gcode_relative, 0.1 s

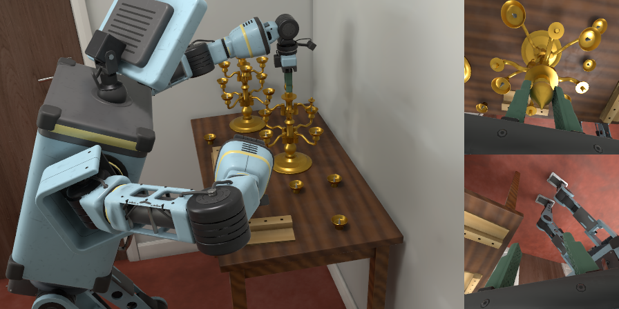R 333 -147 253, -25 20 -95, -72 -70 4, 60. L 631 464 307, 0 0 -100, -12 -99 0, 31. Base. Camera 249 -1234 1055, 9 86 -50, 99 -14 -8

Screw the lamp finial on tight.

T2 G91 G1 X0.0 Y0.0 Z0.0 A0.0 B0.0 C-12.2 S0.0
